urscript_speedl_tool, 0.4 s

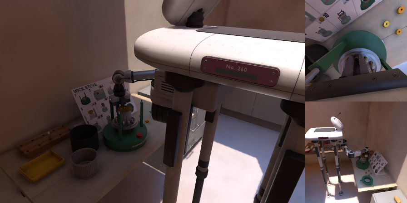R -170 582 1027, 0 100 0, 81 0 58, 17. Base. Camera 725, 1 44 90, 100 -3 0

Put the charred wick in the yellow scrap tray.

speedl(in_tool([0.000, 0.000, 0.003, 0.00, 0.00, 0.00]), a=5)
rq_move(225)
set_base([0.000, 0.000, 0.000])
